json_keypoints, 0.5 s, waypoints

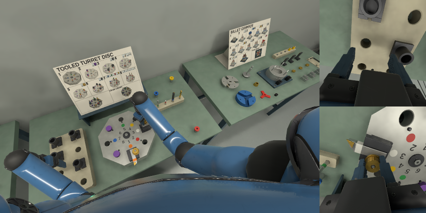R 488 2 947, 0 0 -100, -68 73 0, 30. L 315 487 932, 0 0 -100, 25 -97 0, 74. Base. Head -11 58. Camera 98 -14 1718, 52 -10 -85, -20 -98 0
{"right": {"points": [488.1, 2.7, 1066.6, 505.3, -16.0, 946.7, 470.7, 20.8, 946.6]}, "left": {"points": [314.4, 486.9, 1051.5, 326.5, 441.8, 931.3, 302.8, 533.1, 931.7]}, "base": [0.0, 0.0, 0.000], "head": [-0.199, 1.016]}

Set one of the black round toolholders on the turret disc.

{"right": {"points": [487.1, 3.7, 1067.3, 508.5, -21.2, 947.3, 465.4, 28.0, 947.3]}, "left": {"points": [315.2, 487.5, 1051.7, 325.7, 441.8, 931.5, 302.8, 533.3, 931.8]}, "base": [0.1, 0.1, -0.001], "head": [-0.197, 1.016]}
